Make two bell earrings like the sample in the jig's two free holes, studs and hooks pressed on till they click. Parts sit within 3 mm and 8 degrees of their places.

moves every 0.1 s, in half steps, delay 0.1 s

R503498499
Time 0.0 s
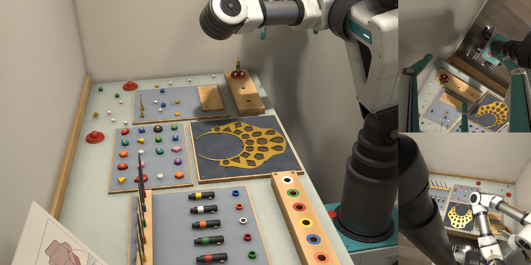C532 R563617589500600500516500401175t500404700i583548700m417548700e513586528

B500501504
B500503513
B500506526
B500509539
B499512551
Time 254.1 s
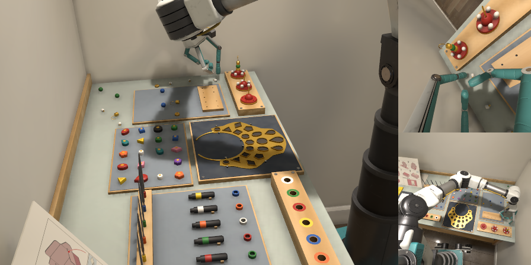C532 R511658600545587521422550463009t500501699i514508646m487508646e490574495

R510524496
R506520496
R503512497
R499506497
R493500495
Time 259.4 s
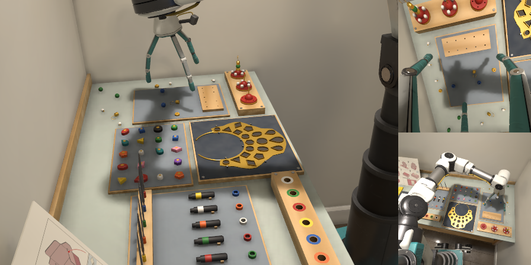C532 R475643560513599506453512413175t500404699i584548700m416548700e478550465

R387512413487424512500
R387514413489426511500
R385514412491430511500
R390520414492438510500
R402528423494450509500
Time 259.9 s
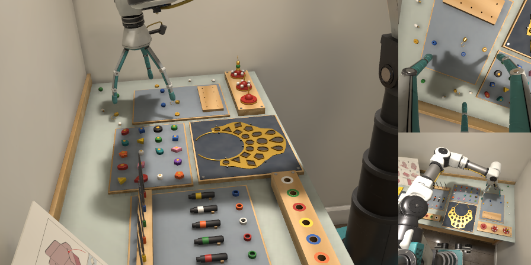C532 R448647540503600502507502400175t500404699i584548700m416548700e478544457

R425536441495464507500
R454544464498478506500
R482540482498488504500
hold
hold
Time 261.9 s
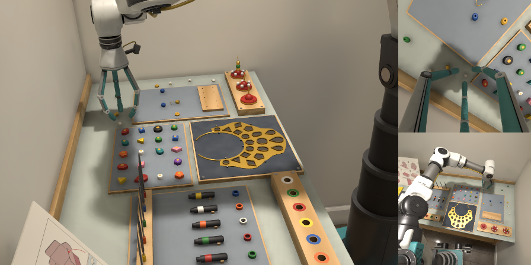C532 R437655532500600500525500403031t500481700i521512702m480512702e478546457

hold
hold
R497504497
R492512493
R489522491
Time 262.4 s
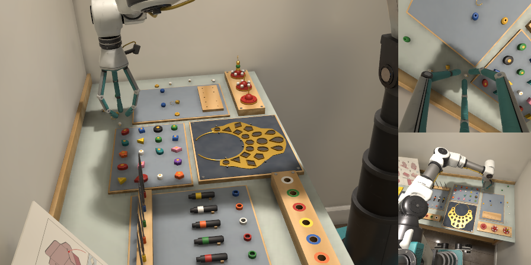C532 R436656532500600500525500403023t500483699i516509699m484509699e478546457

R489530491e504528512
R493530495
R497524497
R501514498
hold
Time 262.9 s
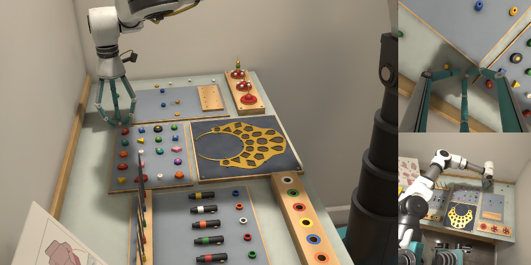C532 R435662531500600500525500403023t500483699i516509699m484509699e478550459

hold
hold
R503496499t500499500
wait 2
Rt500502501i498499501m502499501
hold
R503496497i498499501m502499501
Rt500502501i498499501m503499500
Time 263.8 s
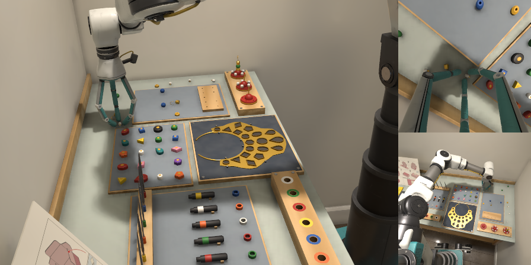C532 R435662531500600500525500403019t500484700i514508700m486507700e478550459

Rt500503501i497499501m504498500
Rt500504500i497499500
R503498499t500507498i495498499m504498500
Rt500507498i494497498m503498499
Rt500504499i494497498
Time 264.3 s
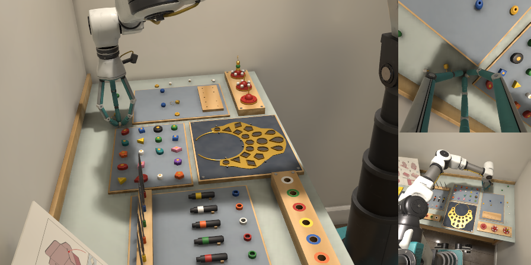C532 R435662531500600500525500403008t500492699i510506700m491505700e478550459

Rt500500499i494497498m504498499
Rt500499500m506499498
Ri494498498m507500498
Rt500499501m507501498
Ri494500498
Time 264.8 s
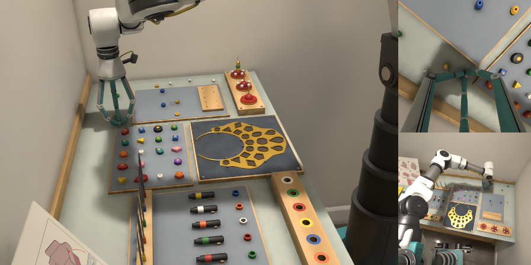C532 R435662531500600500525500403006t500492699i509504700m491504700e478550459

R505486498
R509466499503502499500
R529450499507508494500
R560448501513516488500
R591458500522524483500
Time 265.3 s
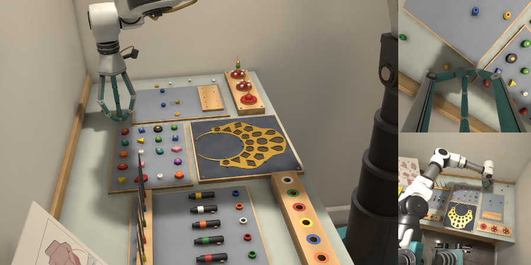C532 R440655532504600504520503402007t500491700i509505700m491505700e478545455

R610470502528530479500
R616480502533532477500
R614486501537534474500
R610490502540536475500
R607490503542536476500
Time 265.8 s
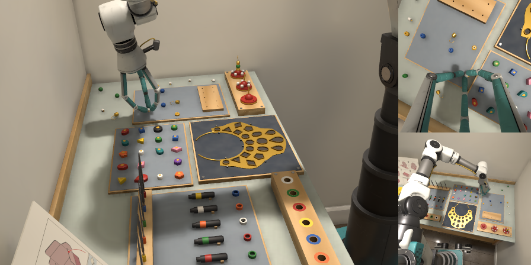C532 R462652534521595523501523403007t500491700i510505700m491505700e479533446

R605494502545536480500
R603494501547534480500
R601496500549534481500
R601494502550532484500
R602494505551532486500
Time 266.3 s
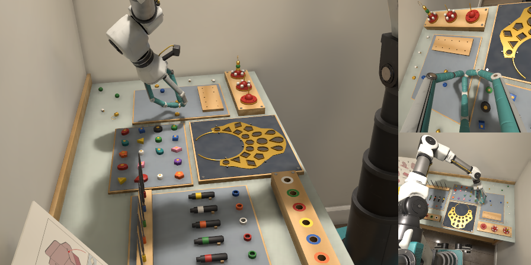C532 R484650535541580544483554417007t500491700i509505700m491505700e480528441

R604494506553530487500
R606496505554528490500
R609496508554524490500
R613496509553522491500
R616496513551520493500
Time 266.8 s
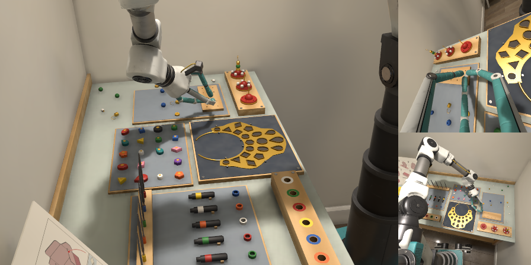C532 R509648538557555562475583449007t500491700i509505700m491505700e480532442

R612500516545516495500
R604504521539512494500
R586510527529508497500
R564514528520506498500
R541514526
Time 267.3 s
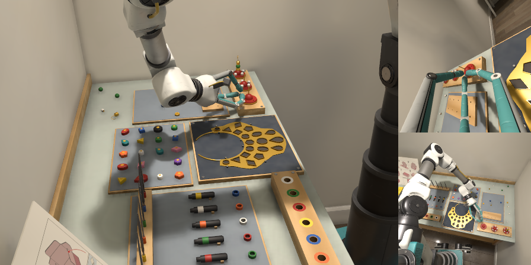C532 R527649543563538568475592471007t500491700i509505700m491505700e479541448

R524510516
hold
hold
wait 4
R500498500
hold
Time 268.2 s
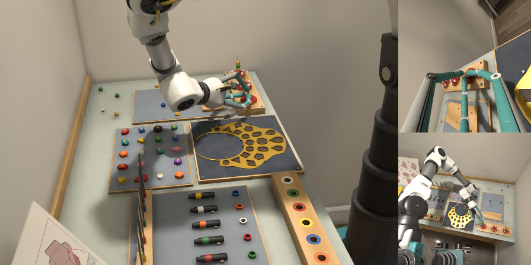C532 R529650544563537568475593473007t500491700i509505700m491505700e479544451

hold
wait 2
R504500502
R504502502
R504506502
R504506502
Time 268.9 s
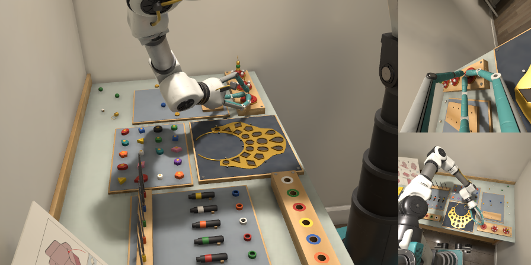C532 R529651545563537568475593473007t500491700i509505700m491505700e479545451

R504508500
R504508500
R503508499
R502506501
R502504501
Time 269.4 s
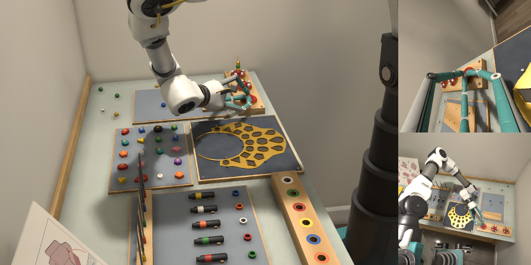C532 R529653545563537568475593473007t500491700i509505700m491505700e479546452

R504502502
R504502502
R503502499
hold
hold
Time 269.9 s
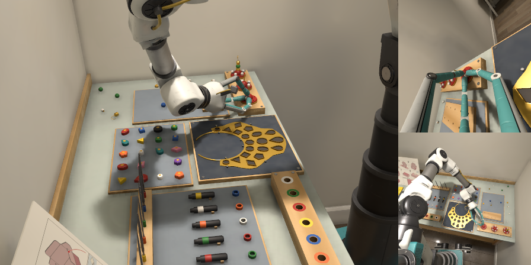C532 R529654545563537568475593473007t500491700i509505700m491505700e479547453

hold
Ri497500499m503500499
Ri500500501m500501500
Rt500499500i501500500m499501500
Rt500498500i501501500m498501500
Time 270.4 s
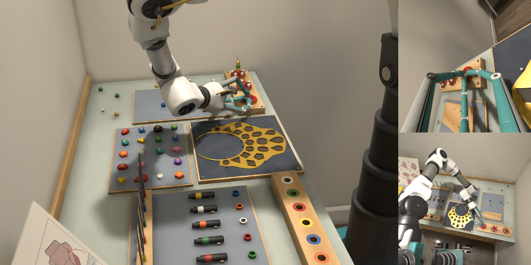C532 R529654545563537568475593473008t500491700i511505701m491505700e479547453

Rt500497500i501502499m498502500
Rt500497500i502502500m497502500
Rt500493500i506504500m494505500
Ri506504500m493505500
Rt500497500i505504500m494506501
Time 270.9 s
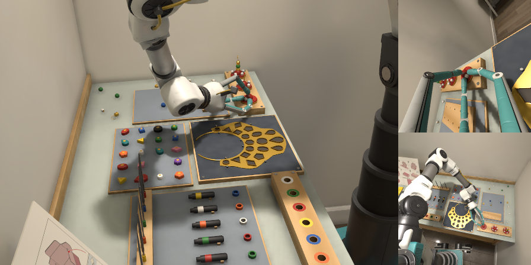C532 R529654545563537568475593473020t500483700i515507700m486506699e479547453

Ri503504500
Ri500501500
R500496500i498499500m496506501
R499494497i497498500
R496490494
R491488490
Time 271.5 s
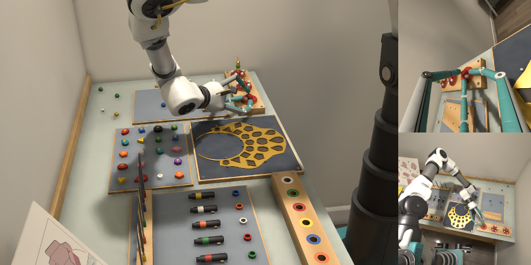C532 R529653545563537568475593473024t500483700i515509700m482510699e479546452

R485488483m500504502
R486488481m501500501
Rm503497500
Rm503496499
R501498498
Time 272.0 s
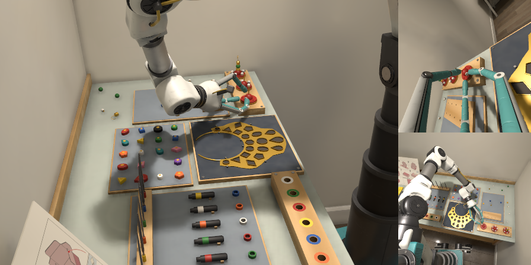C532 R526652542563537568475593473023t500483700i515509700m484510700e479544450

hold
hold
hold
R489486500499502508500
R479474504500506517500
R472468527498512532500
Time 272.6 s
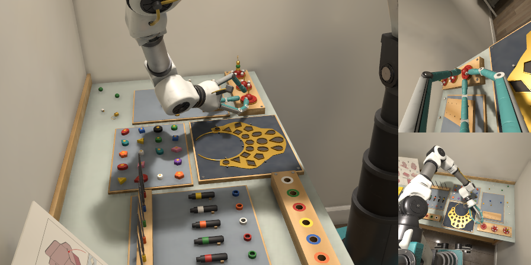C532 R525651542563540567471592473022t500483700i515509700m485509700e479542449

R474472554497518544500
R476478568496520552500
R479484572497522555500
R483486569496522552500
R486486566497524550500
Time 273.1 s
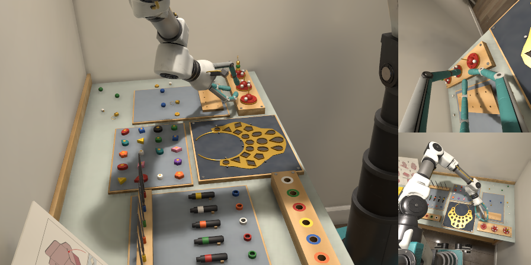C532 R519648554554563556437575478022t500483700i515509700m485509700e479538448

R489486565495526550500
R491488565495528550500
R490488572491534555500
R488490577488540560500e497554566
R487490583485546563500
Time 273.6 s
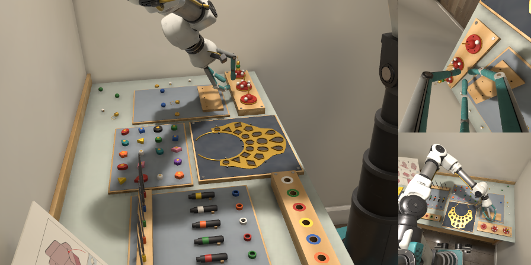C532 R516648567540583540411546494022t500483700i515509700m485509700e478543455

R485492585481550562500
R483492588479552556500e513578622
R484494591476554553500e526584638
R486498592473554550500e540590646
R488502588473552545500e553582651
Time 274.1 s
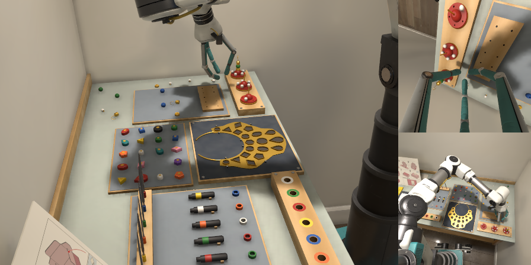C532 R511648582518597518403514522022t500483700i515509700m485509700e481560481

R490510582474546537500e558566643
R491520570477538530500e559556619
R494532545484526519500e549548581
R499536523490514513500e536538545
R500526506
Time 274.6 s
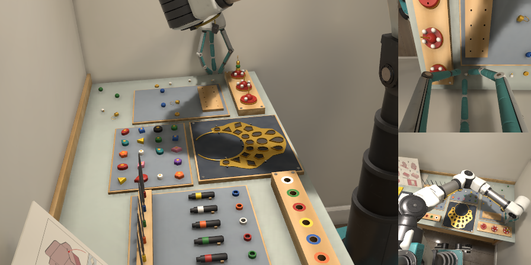C532 R508653594502600500410501544022t500483700i515509700m485509700e492571503

hold
R501504498
hold
hold
hold
hold
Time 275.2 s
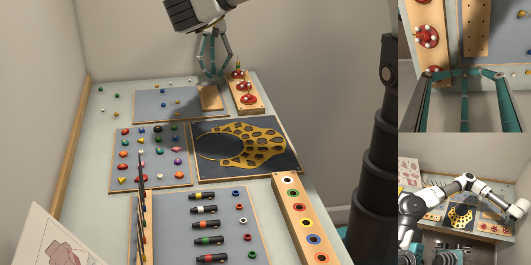C532 R508655594500600500411500545022t500483700i515509700m485509700e493573504

hold
R503496497
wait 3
R503504503
R505512509
R508522512500502500500
R508528512
R507526509
